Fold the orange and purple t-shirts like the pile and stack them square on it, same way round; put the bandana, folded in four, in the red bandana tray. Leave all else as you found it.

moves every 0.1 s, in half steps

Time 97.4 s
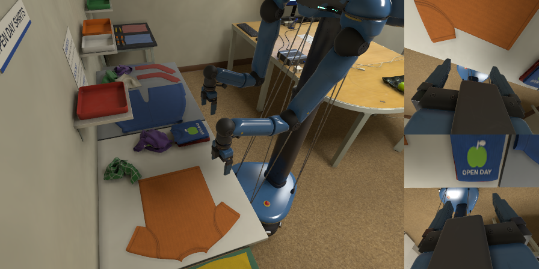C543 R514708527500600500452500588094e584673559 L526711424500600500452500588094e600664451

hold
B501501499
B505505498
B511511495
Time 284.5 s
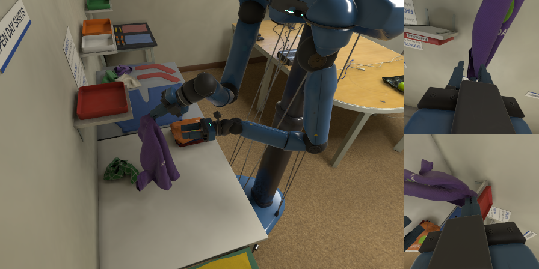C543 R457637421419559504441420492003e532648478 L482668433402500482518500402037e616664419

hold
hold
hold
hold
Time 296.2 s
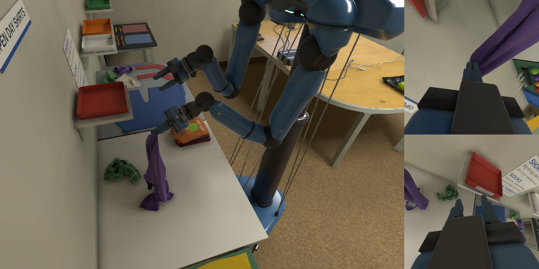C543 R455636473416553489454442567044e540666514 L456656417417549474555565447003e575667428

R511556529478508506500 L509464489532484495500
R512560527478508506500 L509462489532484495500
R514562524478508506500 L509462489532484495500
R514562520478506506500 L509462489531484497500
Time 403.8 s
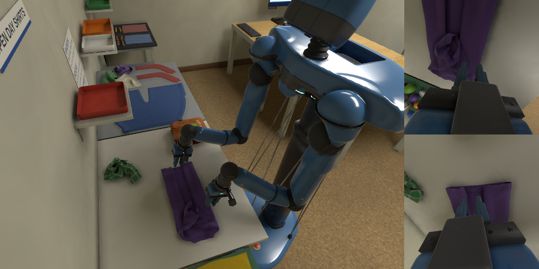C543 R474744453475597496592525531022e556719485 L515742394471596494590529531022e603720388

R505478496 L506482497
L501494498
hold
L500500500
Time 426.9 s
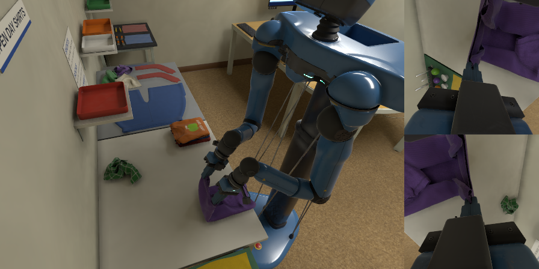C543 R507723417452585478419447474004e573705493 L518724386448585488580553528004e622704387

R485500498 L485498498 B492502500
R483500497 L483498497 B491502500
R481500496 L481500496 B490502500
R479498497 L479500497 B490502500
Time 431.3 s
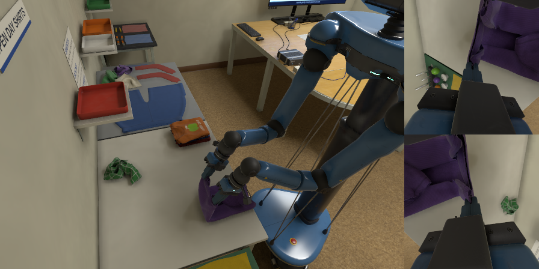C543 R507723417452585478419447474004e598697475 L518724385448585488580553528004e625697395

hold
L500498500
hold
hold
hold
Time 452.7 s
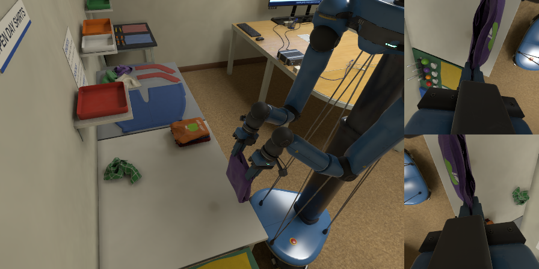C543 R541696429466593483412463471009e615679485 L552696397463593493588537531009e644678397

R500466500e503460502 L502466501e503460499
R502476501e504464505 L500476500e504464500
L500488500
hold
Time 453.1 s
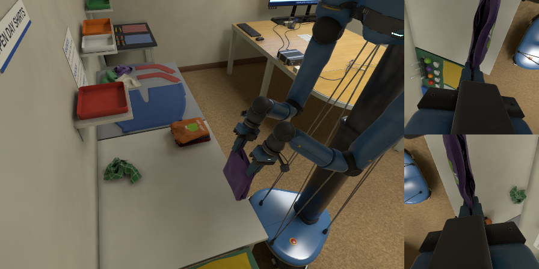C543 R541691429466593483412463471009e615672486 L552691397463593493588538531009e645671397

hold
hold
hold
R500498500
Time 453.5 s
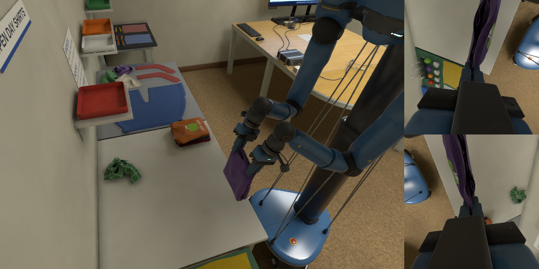C543 R541691429466593483412463471009e615672486 L552691397463593493588537531009e645672397

hold
hold
hold
hold
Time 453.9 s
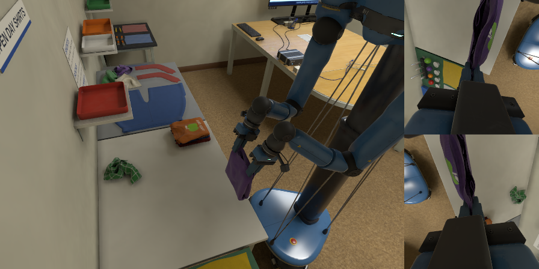C543 R541691429466593483412463471009e615672486 L552691397463593493588537531009e645672397

hold
hold
hold
hold
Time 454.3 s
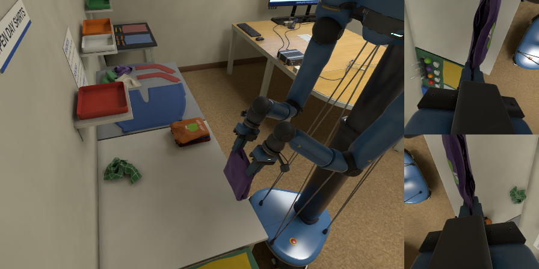C543 R541691429466593483412463471009e615672486 L552691397463593493588537531009e645672397

B500497500
B500491500
B500484500
B500477500
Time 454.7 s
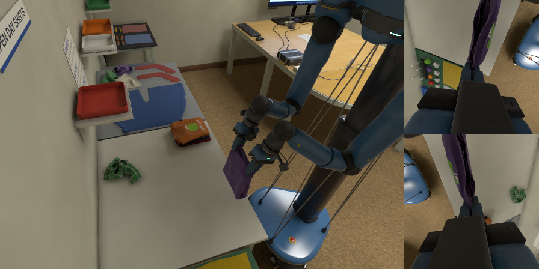C543 R540691432466593483412463471009e614672489 L551691400463593493587537531009e644672400

B500471500
B500466500
B499461500
B499456500
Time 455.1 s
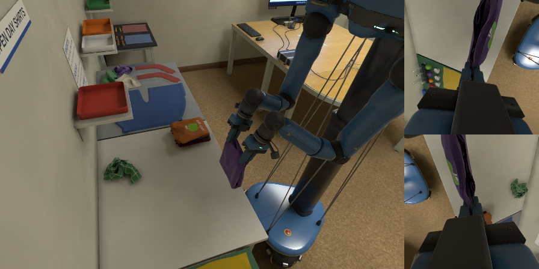C543 R535691446466593483412463471009e610672503 L546691414463593493588537531009e639672414

B500452500
B500449501
B499445501
L499500502 B499443500
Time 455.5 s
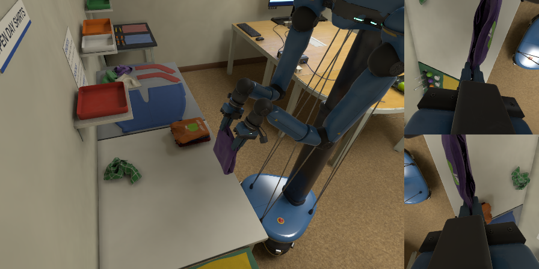C543 R528691467466593483412463471009e602672524 L539691435463593493587537531009e632672435

B500441500
B500440500
B499439500
B499440500
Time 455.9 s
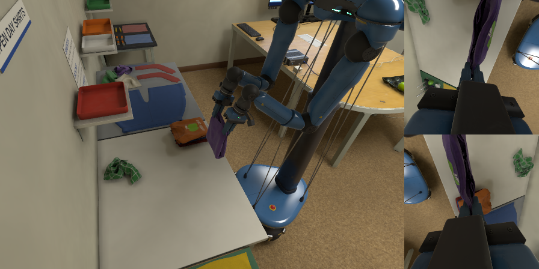C543 R520691493466593483412463471009e594672549 L531691461463593493588537531009e624672460

B500441500
B500443500
B499445500
B499448501
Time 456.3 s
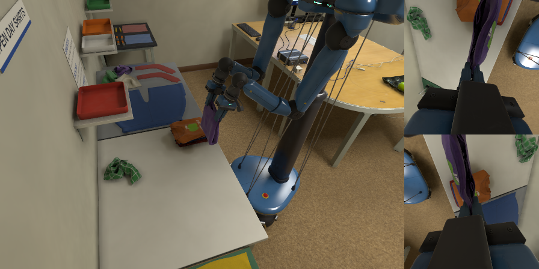C543 R512691517466593483412463471009e586672574 L522691485463593493588537531009e616672485

B500452501
B500456500
B500461500
B500467500
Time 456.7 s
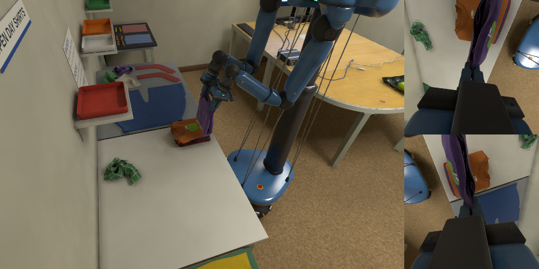C543 R505691536466593482412463471009e580672592 L516691504463593492587537531009e610672503

B500472500
B499478500
B499484500
B500490500
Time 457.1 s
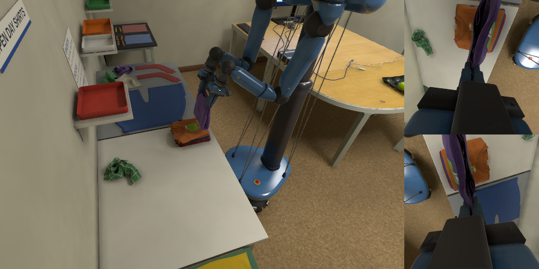C543 R502691545467593482412463471009e576672602 L513691513463593492587537531009e607672513

hold
hold
hold
hold
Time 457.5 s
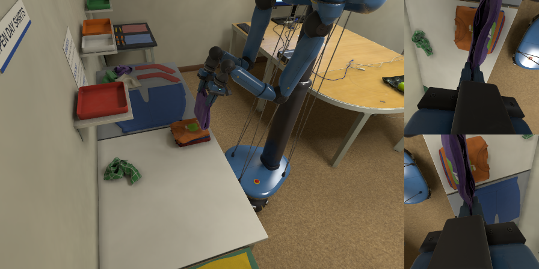C543 R502691546466593483412463471009e576672603 L513691514463593493587537531009e606672514

hold
hold
hold
R502500501 L502500501
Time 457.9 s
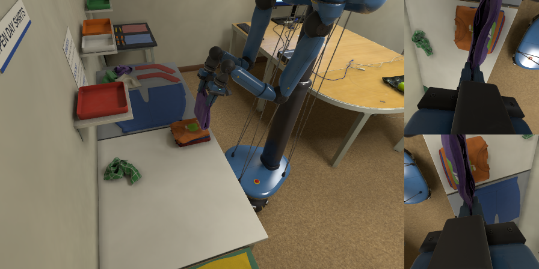C543 R502691546466593483412463471009e576672603 L513691514463593493587538531009e606672514

R504500500 L504500500 B502499500
R511498501 L511500501 B505499500
R515500506 L516500504 B508500500
R517502507 L517500507 B510500500
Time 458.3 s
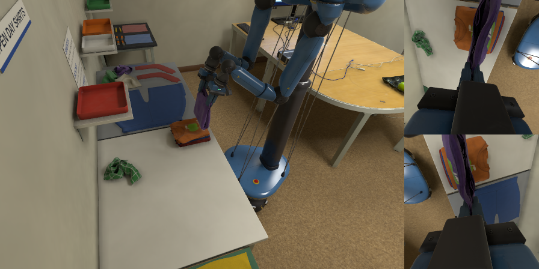C543 R502691546466593483412462471009e576672603 L513691514463592493587538531009e606672513

R519500506 L518500508 B512500500
R523500508 L523500508 B513500500
R526500510 L527500509 B514500500
R529498509 L529500509 B514500500
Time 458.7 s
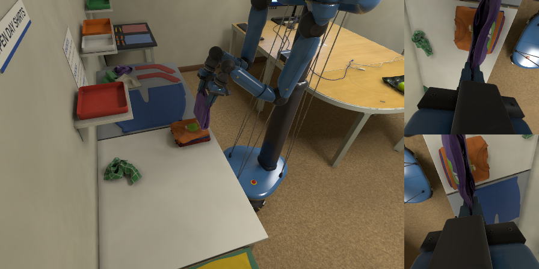C543 R502691546466593483412463471009e574673604 L513691514463593493587538531009e606673512

R529500509 L529500509 B515500500
R527500509 L526498510 B515500500
R525500509 L525500509 B514500500
R521500507 L523500508 B512500500
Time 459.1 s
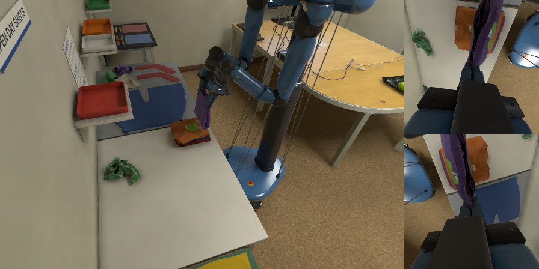C543 R502691546466593483412463471009e572674606 L513691514463593493587538531009e605673509

R521500507 L521500507 B510500500
R519498506 L518498505 B508499501
R513498505 L514498503 B506500501
R507498504 L510500503 B504500500
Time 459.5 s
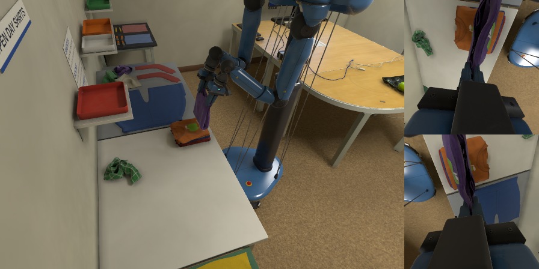C543 R502691546466593483412463471009e571674607 L513691514463593493587538531009e605674508

R504500500
R504500500 L502498501
L503498502 B501500500
R505498503 L506498501 B503500500
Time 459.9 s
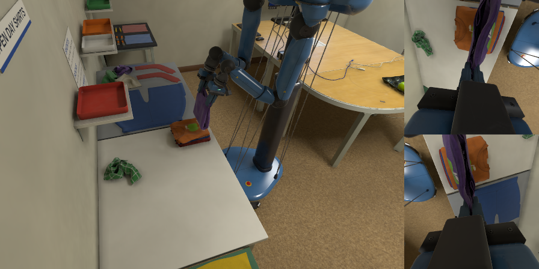C543 R502691546466593483412463471009e571674607 L513691514463593493587537531009e605674508

R508500502 L508500502 B504500500
R508500502 L508500502 B504500500
R508500502 L508500502 B505500500
R510500503 L510500503 B506500500
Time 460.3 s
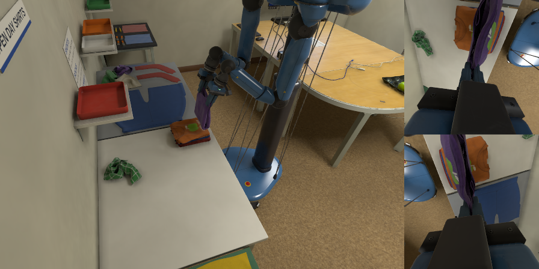C543 R502691546466593483412463471009e570674608 L513691514463593493587538531009e605674507

R513500505 L513500505 B507500500
R515500506 L515500506 B507500500
R515500506 L515500506 B508500500
R515500506 L516500504 B509500500
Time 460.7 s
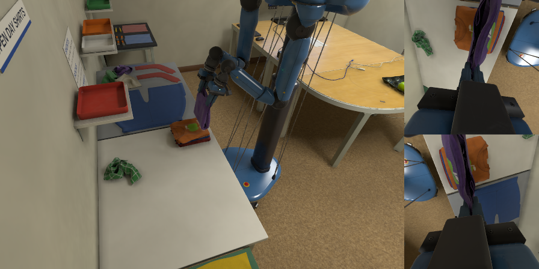C543 R502691546466593483412463471009e569674609 L513691514463593493587538531009e604674505

R518500505 L518500505 B509500500
R518500505 L518500508 B509500500
R519498506 L518498508 B510500500
R521498507 L519498506 B511500500
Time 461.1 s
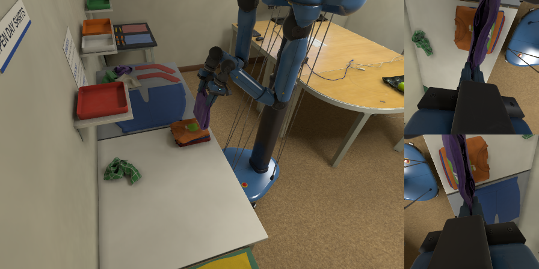C543 R502691546466593483412463471009e567674610 L513691514463593493587538531009e604674503

R519500506 L519500506 B511499500
R519500506 L519500506 B510499500
R520500509 L521500507 B510500500
R520500509 L521500507 B511500500
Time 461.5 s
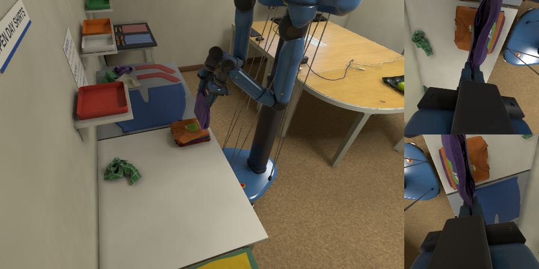C543 R502691546466593483412463471009e565673612 L513691514463593493587537531009e603673500

R521500507 L521500507 B511500500
R519500506 L519500506 B510500501
R518500505 L519500506 B510500501
R518500505 L519498506 B510500500
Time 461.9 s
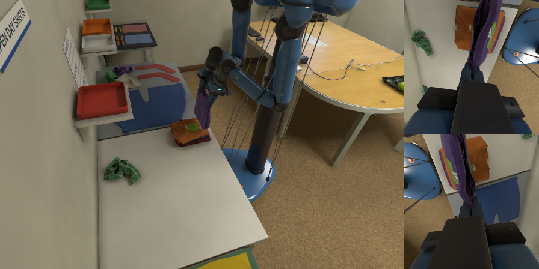C543 R502691546466593483412463471009e563673614 L513691514463593493587538531009e603673497

R519500506 L518500505 B509500499
R517498507 L517500507 B509500500
R515498506 L517498507 B508500500
R516500504 L514500503 B508500500
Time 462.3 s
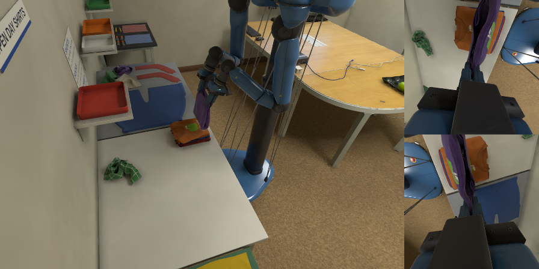C543 R502691546466593482412463471009e560672616 L513691514463593493587538531009e602672494

R514500503 L512500502 B507500500
R511500504 L511500504 B506500500
R510500503 L511500504 B505500500
R510498503 L510500503 B505500500
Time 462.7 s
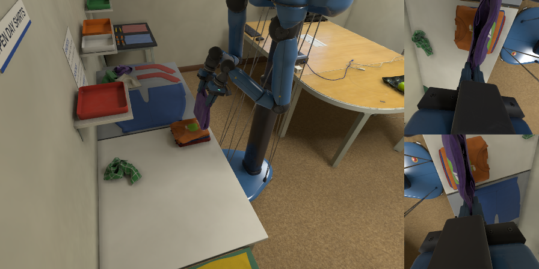C543 R502691546467593483412463471009e558672618 L513691514463593493587537531009e601672492

R507498504 L507498504 B504500500
R505500503 L505498503 B502500500
B501500500
L504500500
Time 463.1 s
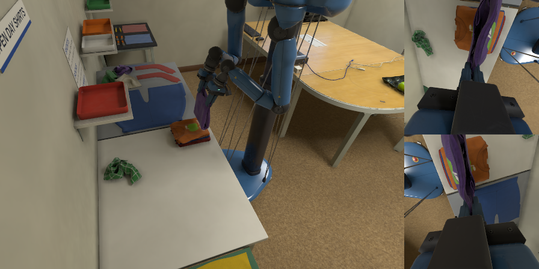C543 R502691546467593483412463471009e558671618 L513691514463593493587537531009e601672491

hold
hold
hold
hold
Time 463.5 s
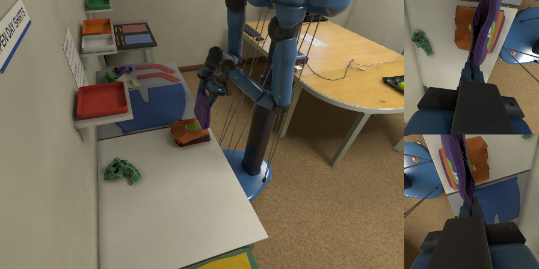C543 R502691546467593483412463471009e557671618 L513691514463593493587537531009e601672491

hold
hold
hold
hold
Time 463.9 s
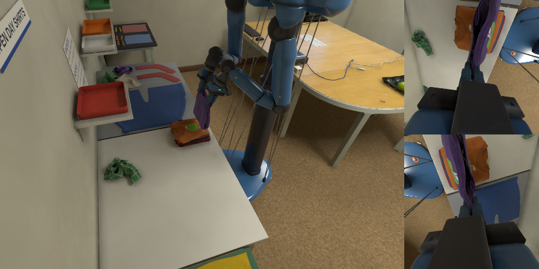C543 R502691546467593483412463471009e557671618 L513691514463593493587537531009e601672491

hold
hold
hold
hold
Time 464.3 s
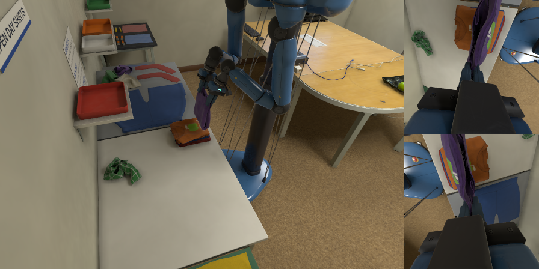C543 R502691546467593483412463471009e557671618 L513691514463593493587537531009e601672491

hold
hold
hold
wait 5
R505502503502500497500 L503502502502500497500
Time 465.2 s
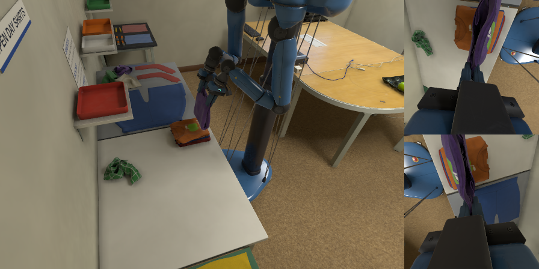C543 R502691546467593483412463471009e557671618 L513691514463593493588537531009e601672491

R510504506504500493500 L509504505502500492500
R512506507504500489500 L512506507504502489500
R514510508505500487500 L513510510505502487500
R514514508506500485500 L512514507504502484500
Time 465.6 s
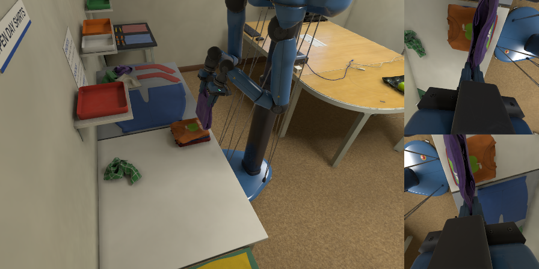C543 R505693547475596486409471470009e557672617 L516693515471596496591529531009e600672492

R512516507506500485500 L513516505504500484500
R511518504506500485500 L510518506506500485500
R511520504506500485500 L509520505506500485500
R508518502504500489500 L508518502505500487500
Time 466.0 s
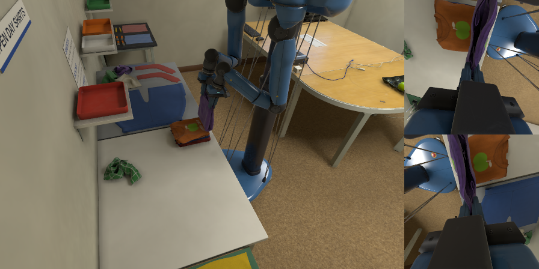C543 R507697548485598490407483469009e557672615 L518697516482598500593517532009e597672494

R503514502503500490500 L506514501503500490500
R502508501501500494500 L502508501
hold
R502500501 L500500500
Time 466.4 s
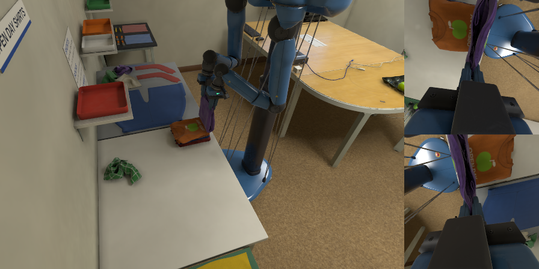C543 R507699548489599491406486469009e557672614 L518699516485599500594514532009e597673494

hold
hold
hold
hold
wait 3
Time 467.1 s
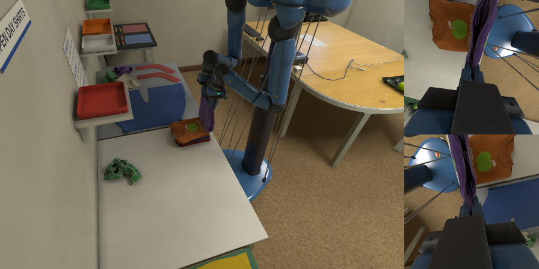C543 R508699548489599491406486469009e557672614 L518699516485599500594514532009e597673494

R498504499 L500504500501500498500
R497510498501500498500 L497510498
R489514496502500497500 L489514496500500496500
R481516494501500494500 L482516492502502492500
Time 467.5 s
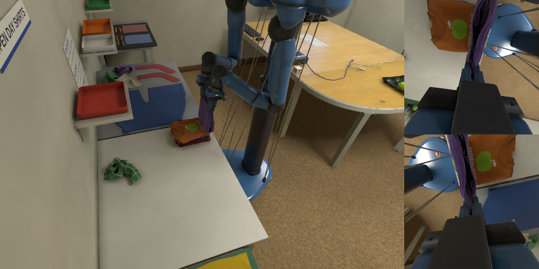C543 R506701548490599492406488469009e556672613 L517701516487599501594512532009e596673495

R471516491502500492500 L474516490503502490500
R465512489502500492500 L466514488503500490500
R463512488503500490500 L461512487503500490500
R464514487503500490500 L463512488503500490500
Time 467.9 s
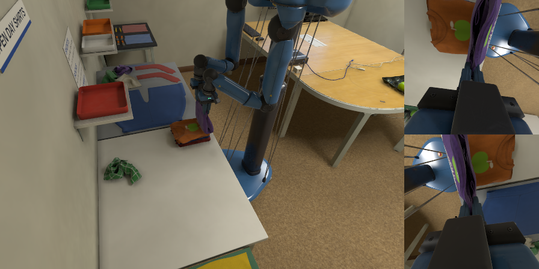C543 R498704546497600493405495469009e552673605 L509704513494600504595504531009e587674498

R462518486503500490500 L463518488503500490500
R461522487504500489500 L461524487504500489500
R461526487504500489500 L462528486504500489500
R462528486504500489500 L462528486504500489500
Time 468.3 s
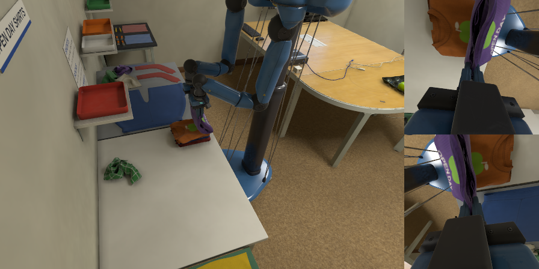C543 R490710543506600496405504468009e544674597 L501710510503600506595495531009e577674499

R464530487504500489500 L463530488504500489500
R466530490505500487500 L466530488504500489500
R468532491505500487500 L469530490505500487500
R469530490504498489500 L471530491505500487500
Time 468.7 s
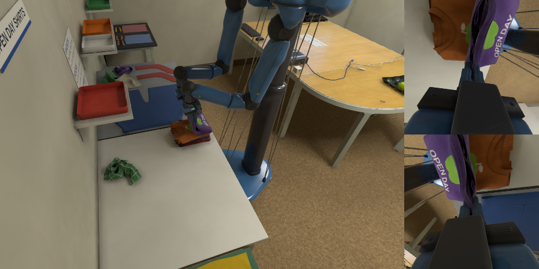C543 R482717540516599500406515468009e535672591 L493717508513599510594485531009e566672499

R471530491505500487500 L471532491503500486500
R474532490505500487500 L471532491503500486500
R474532490503500486500 L474532490506500485500
R473532491504500484500 L474532490506500485500
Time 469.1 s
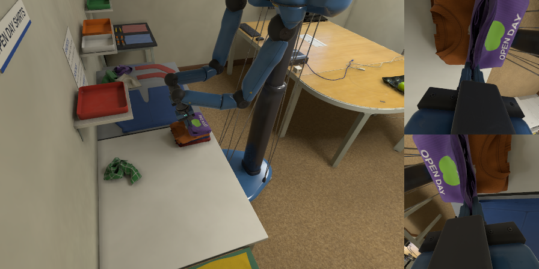C543 R476724538527596503409526469009e526670585 L487724506524596514591473530009e554669499

R475530491505500487500 L477530492505502487500
R479526493504500489500 L481526494504502489500
R482524495504500489500 L482524495504500489500
R482524495505498487500 L482524495505500487500
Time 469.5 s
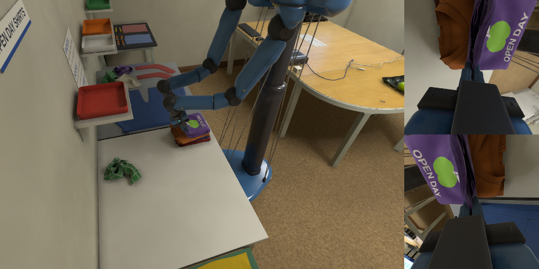C543 R471730537536593507412536470009e517666579 L482730504533593517589463528009e543665497

R485524494505498487500 L482524495503500486500
R485524494505500487500 L482524495502500488500
R487522495504500489500 L487522495504500489500
R489516496502500492500 L491516495505500491500
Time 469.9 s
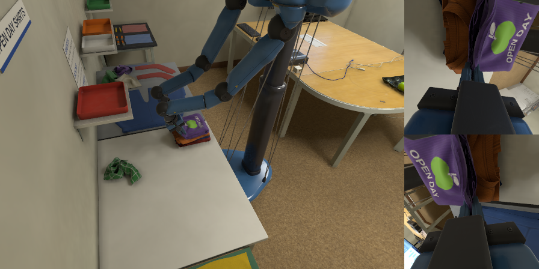C543 R468735535545589510416546471009e506659572 L479736503542589519585454527009e531658496

R496508500500500496500 L497508498
hold
hold
hold
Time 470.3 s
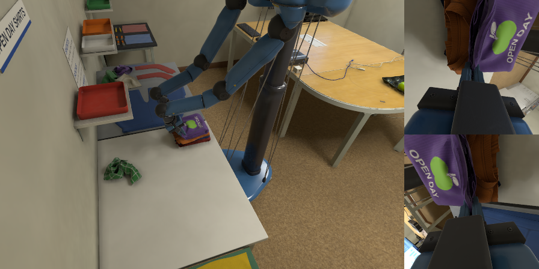C543 R468736535546588510416546471009e504657571 L479736503542588520584454527009e528656496

hold
L500500500499500497500
hold
hold
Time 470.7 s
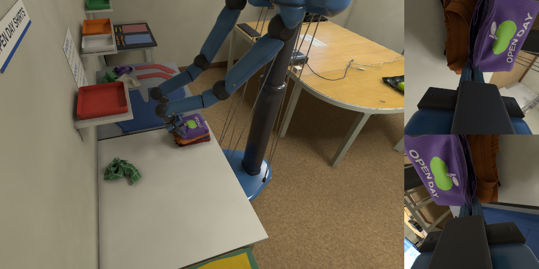C543 R468736535546588510416547471009e504657571 L479736503543588519584453527009e528655496

hold
hold
hold
hold
hold
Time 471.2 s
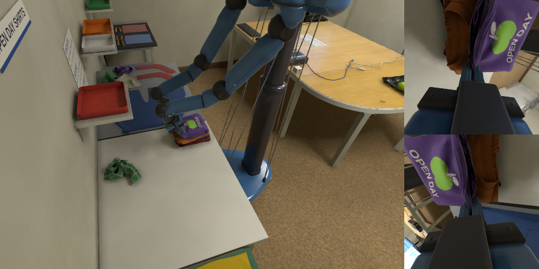C543 R468736535546588510416546471009e504657571 L479736503543588519584453527009e528655496

hold
hold
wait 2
R500500500501500498525 L500498500500500500525
R498500499 L498498499
